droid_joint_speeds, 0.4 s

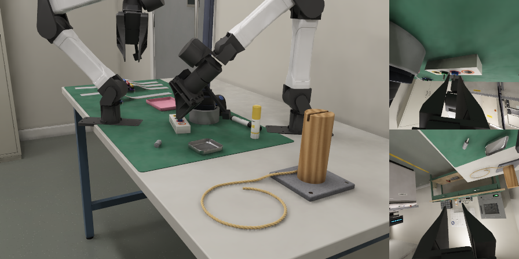R joints 88 -44 118 82 146 58, 184 -188 227, 84 20 -51, -26 96 -5, 34. L joints 76 0 132 8 66 -25, 97 -64 42, -25 -67 -70, 94 -34 -1, 20. Camera 1181 83 372, -94 -9 -32, -10 99 2

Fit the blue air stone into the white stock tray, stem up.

[0.00, 0.00, 0.00, 0.00, 0.00, 0.00, 0.55, 0.00, -0.02, -0.04, 0.10, 0.00, 0.00, 0.73]
